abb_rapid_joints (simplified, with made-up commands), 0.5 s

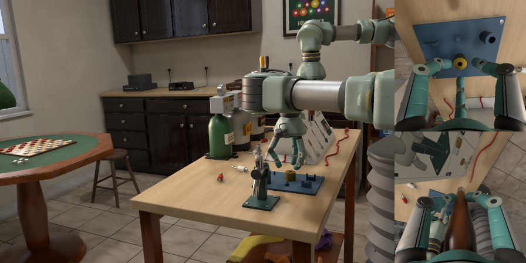R joints 116 41 -107 87 -107 111 -2, 536 -267 213, 0 0 -100, -99 -16 0, 20, tips 0 -17 145, 16 9 145, -16 9 145. L joints 90 0 -94 77 -123 105 86, 504 -79 63, 0 1 -100, 74 67 1, 43, tips 0 33 146, 24 -14 146, -24 -14 146. Torso joints 355. Base. Camera -65 847 411, 71 -67 -21, -70 -71 -7
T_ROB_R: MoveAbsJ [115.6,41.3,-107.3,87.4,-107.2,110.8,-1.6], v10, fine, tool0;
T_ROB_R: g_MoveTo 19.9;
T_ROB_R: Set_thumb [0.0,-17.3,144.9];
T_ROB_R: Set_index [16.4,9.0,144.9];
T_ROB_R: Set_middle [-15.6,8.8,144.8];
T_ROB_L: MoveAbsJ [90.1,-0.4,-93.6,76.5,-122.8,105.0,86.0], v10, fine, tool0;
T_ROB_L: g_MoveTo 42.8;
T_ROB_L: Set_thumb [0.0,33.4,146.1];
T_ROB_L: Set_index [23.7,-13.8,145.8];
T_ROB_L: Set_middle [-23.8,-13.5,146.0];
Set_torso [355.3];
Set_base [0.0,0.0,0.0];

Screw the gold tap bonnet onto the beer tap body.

T_ROB_R: g_MoveTo 5.2;
T_ROB_R: Set_thumb [1.0,-9.9,141.5];
T_ROB_R: Set_index [1.0,0.6,136.5];
T_ROB_R: Set_middle [-5.3,5.7,139.9];
T_ROB_L: MoveAbsJ [88.8,-0.4,-93.7,76.2,-123.4,104.3,87.0], v20, fine, tool0;
T_ROB_L: g_MoveTo 43.1;
T_ROB_L: Set_thumb [0.0,29.4,146.6];
T_ROB_L: Set_index [25.7,-14.8,146.8];
T_ROB_L: Set_middle [-25.8,-14.5,147.0];
Set_base [-0.1,0.2,0.0];
